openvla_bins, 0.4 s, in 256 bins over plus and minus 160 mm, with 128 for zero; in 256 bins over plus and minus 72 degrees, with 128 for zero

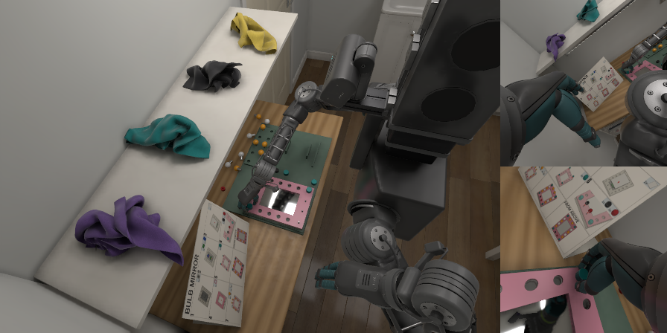R 1 180 1311, 11 52 85, -85 49 -19, 27, tips 15 26 124, 24 68 125, 6 68 125, -10 40 65. L 214 252 617, 11 54 84, 93 25 -28, 96, tips 15 12 123, 21 -106 124, 4 -106 125, -13 -107 122. Base. Camera 1250, -11 -54 -84

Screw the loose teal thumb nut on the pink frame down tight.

127 127 128 124 107 96 70 128 128 128 128 128 128 128 128 128 128 128 129 128 128 128 128 128 128 255 128 128 128 128 128 128 128 128 128 128 128 128 128 128 128
